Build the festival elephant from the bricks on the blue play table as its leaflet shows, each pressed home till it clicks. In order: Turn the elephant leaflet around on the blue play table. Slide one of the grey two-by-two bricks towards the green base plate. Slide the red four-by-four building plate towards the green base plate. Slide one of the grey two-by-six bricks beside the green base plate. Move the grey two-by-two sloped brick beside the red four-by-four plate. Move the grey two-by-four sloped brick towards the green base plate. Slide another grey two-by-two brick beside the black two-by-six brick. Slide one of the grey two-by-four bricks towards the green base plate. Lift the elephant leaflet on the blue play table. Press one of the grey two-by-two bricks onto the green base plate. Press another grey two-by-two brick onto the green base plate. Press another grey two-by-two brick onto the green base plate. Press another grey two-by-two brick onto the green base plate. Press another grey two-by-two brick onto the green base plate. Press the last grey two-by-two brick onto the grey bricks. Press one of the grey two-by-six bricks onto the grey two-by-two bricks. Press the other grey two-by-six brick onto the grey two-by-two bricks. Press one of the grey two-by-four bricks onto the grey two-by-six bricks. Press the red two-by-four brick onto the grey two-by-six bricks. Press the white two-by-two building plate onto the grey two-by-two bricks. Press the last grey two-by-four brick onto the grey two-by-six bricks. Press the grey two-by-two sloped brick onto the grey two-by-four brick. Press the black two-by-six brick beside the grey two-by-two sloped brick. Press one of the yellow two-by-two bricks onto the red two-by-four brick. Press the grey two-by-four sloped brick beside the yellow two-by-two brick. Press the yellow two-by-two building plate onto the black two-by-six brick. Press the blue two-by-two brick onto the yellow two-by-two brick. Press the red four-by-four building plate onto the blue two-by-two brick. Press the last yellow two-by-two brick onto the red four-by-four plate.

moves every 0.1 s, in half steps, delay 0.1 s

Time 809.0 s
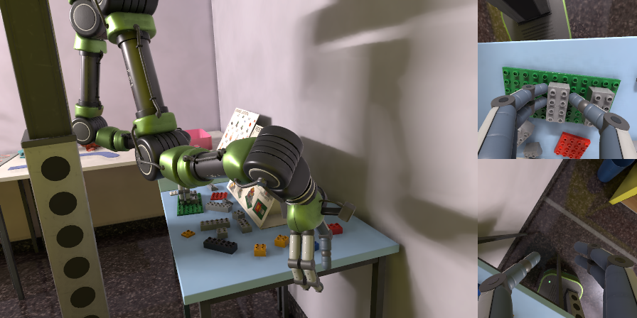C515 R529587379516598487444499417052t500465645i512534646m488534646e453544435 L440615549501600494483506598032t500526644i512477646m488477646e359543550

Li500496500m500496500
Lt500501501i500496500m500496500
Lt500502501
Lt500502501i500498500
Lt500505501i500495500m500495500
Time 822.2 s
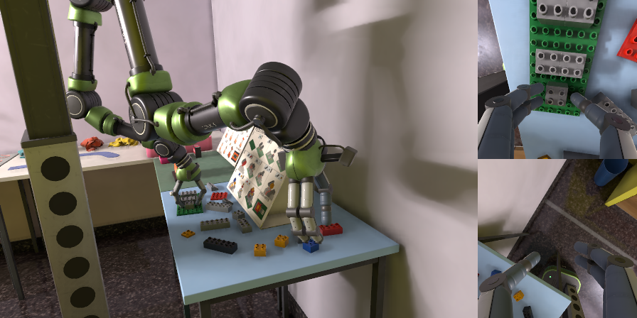C515 R529565379516598487444499417052t500465645i512534646m488534646e453522435 L446616538494600499598506517041t500529645i512471647m488471647e357520551

L499490502t500506500i500495500m500495500
L498478500
L498462500
L498452500500496498500
L500460500499484496500
L502474500499466494500
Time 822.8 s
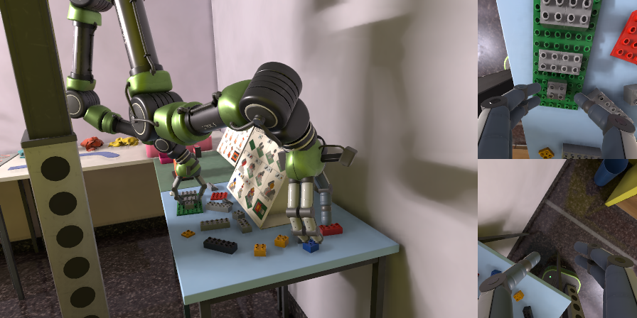C515 R529565379516598487444499417052t500465645i512534646m488534646e453522435 L446610538494600499598506518051t500535645i512467646m488467647e355520552

L505488497498444492500
L509490494495426489500
L515490492493410487500
L517490492491400486500
L520490489487394487500
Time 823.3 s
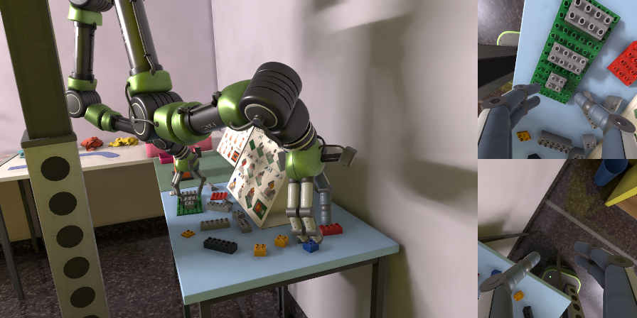C515 R529565379516598487444499417052t500465645i512534646m488534646e453522435 L448606537503600495579501562052t500535645i512466646m488466647e357520555

L523492486485392489500
L527492485482392492500
L529492483480392494500
L529492483479392497500
L531494483479392497500
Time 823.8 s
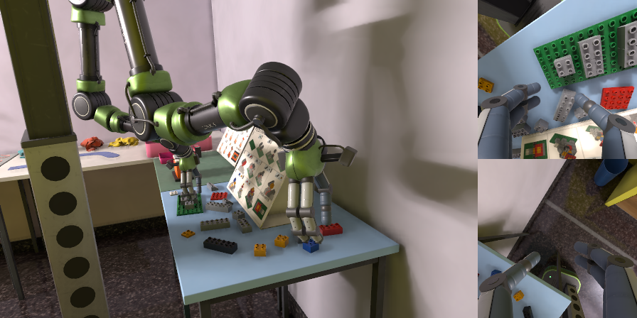C515 R529565379516598487444499417052t500465645i512534646m488534646e453522435 L454605534515598491519507598052t500535645i512466646m488466647e366522553

L533496482477392499500
L535496482478392501500
L537496481476392504500
L538496479477392505500
L538496479477394505500
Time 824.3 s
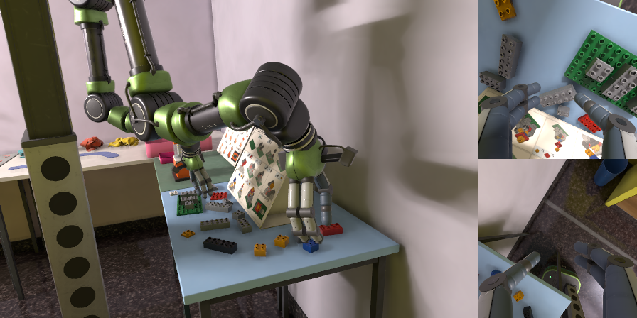C515 R529565379516598487444499417052t500465645i512534646m488534646e453522435 L461604530524597491443522579052t500535645i512466646m488466647e379524547

L538498479477394507500
L538498479477394505500
L541500480475392506500
L541500480475392506500
L538502479475394506500
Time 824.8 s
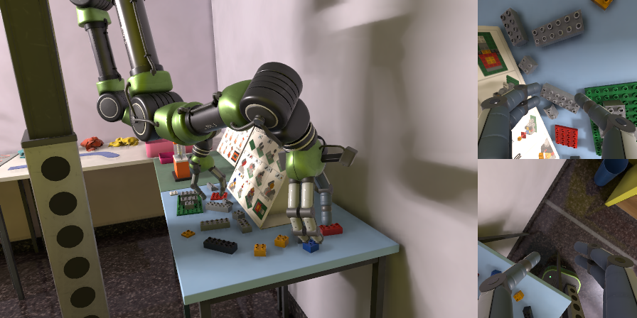C515 R529565379516598487444499417052t500465645i512534646m488534646e453522435 L470603525526596494404527509052t500535645i512466646m488466647e390524544

L536502479477394507500
L536502479478394509500
L536502479478392509500
L534504480476392512500
L535506482478392513500
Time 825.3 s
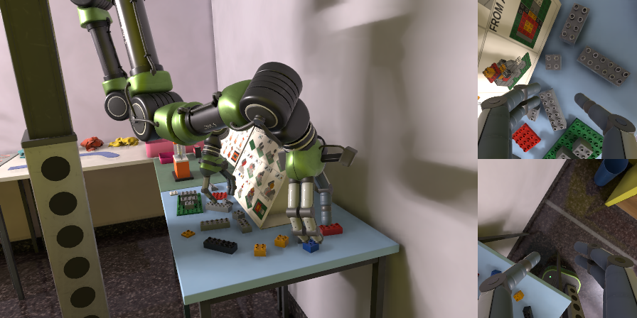C515 R529565379516598487444499417052t500465645i512534646m488534646e453522435 L479604520524597498427517434052t500535645i512466646m488466647e396523544

L533506482481392515500
L531506484483392516500
L529508485486394518500
L527508485490394517500
L523508486492396518500
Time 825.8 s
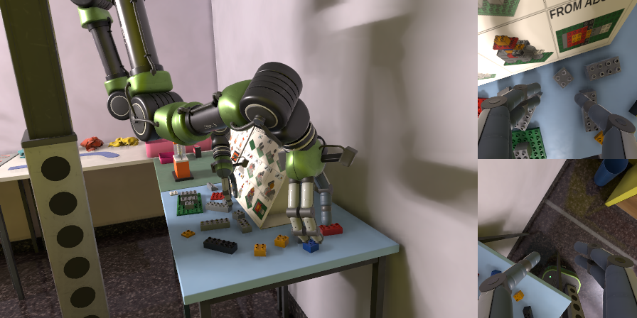C515 R529565379516598487444499417052t500465645i512534646m488534646e453522435 L487606517512599500498501400052t500535645i512466646m488466647e399523544

L520508487495406515500
L516506490499422513500
L510504491500442508500
L505504495501458506500
L500502498501476504500
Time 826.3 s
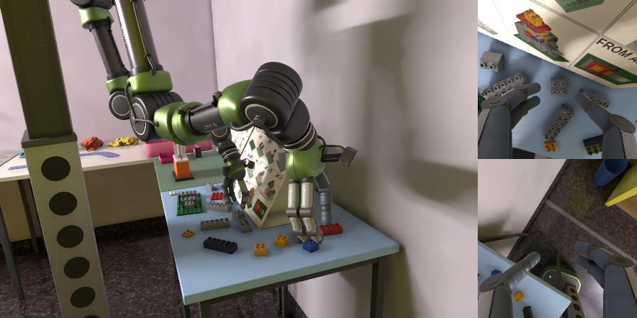C515 R529565379516598487444499417052t500465645i512534646m488534646e453522435 L491608514500600502559501420052t500535645i512466646m488466647e401522543

L498500500500488502500
hold
hold
hold
hold
hold
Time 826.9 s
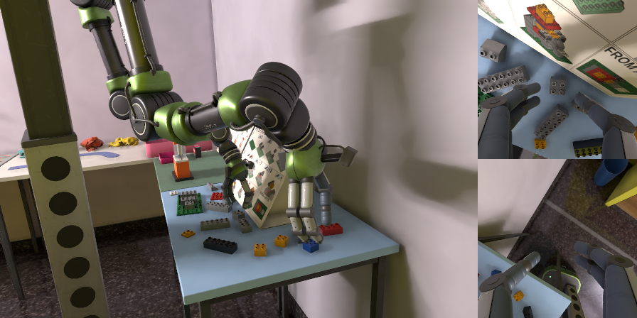C515 R529565379516598487444499417052t500465645i512534646m488534646e453522435 L491608514498600502568502427052t500535645i512466646m488466647e401522542

L496522501500502498500t500495500i500505500m500505500
L496542501
L496552501i500505500m500505500
L498542500t500495500i500505500m500505500
L498524500i500505500m500505500
Lt500496500i500505500m500505500
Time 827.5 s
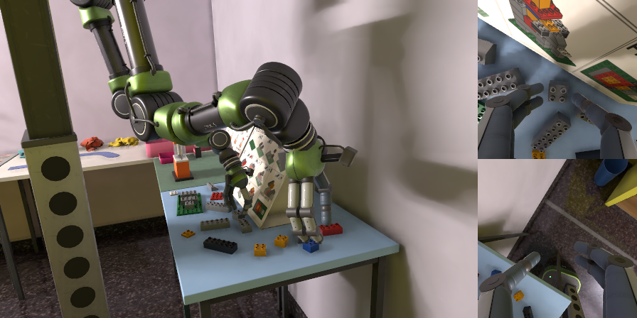C515 R529565379516598487444499417052t500465645i512534646m488534646e453522435 L491615514499600501567502426041t500530645i512472647m488472647e404522542

Lt500496500i500505500m500505500
L498498500t500496500i500505500m500505500
Lt500496500i500505500m500505500
Lt500501500i500505500m500505500
Lt500492498i500506498m500507498
Lt500482493i500513495m500513495
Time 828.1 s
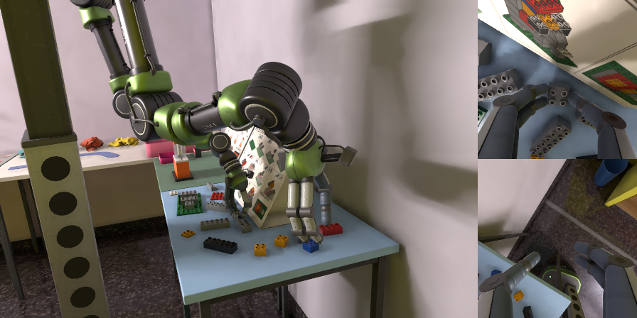C515 R529565379516598487444499417052t500465645i512534646m488534646e453522435 L491617514499600501567502426029t500525646i512479647m488479647e404521541

Lt500473489i500517493m500518493
Lt500475489i500517493m500518493
Li500519493m500519493
Lt500476490
hold
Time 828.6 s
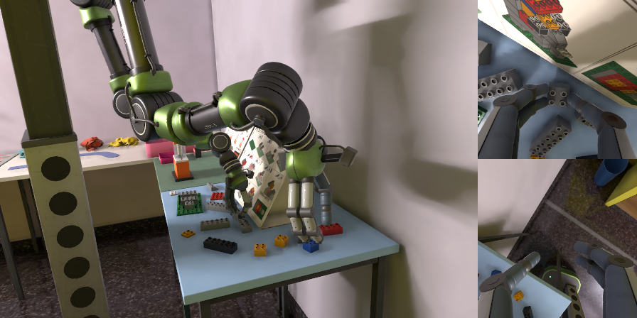C515 R529565379516598487444499417052t500465645i512534646m488534646e453522435 L491617514499600501567502426026t500522644i512480646m488480647e405521541

L498498500
L498490500
L498478500
L498460500
L495448503500502500500
L480444511500510500500
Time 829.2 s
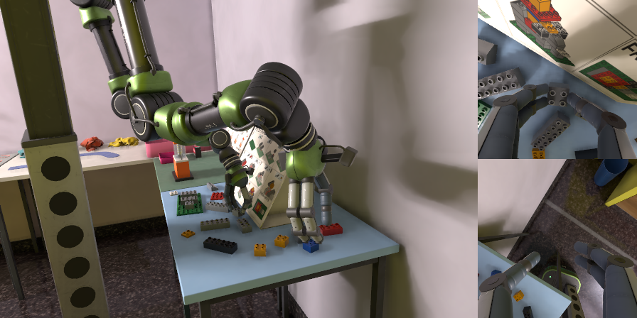C515 R529565379516598487444499417052t500465645i512534646m488534646e453522435 L491613514499600501567502426026t500522644i512480646m488480647e403522542

L462446521502520500500
L431452537502530501500
L409458548502536501500
L389466559502538501500
L380476565502538501500
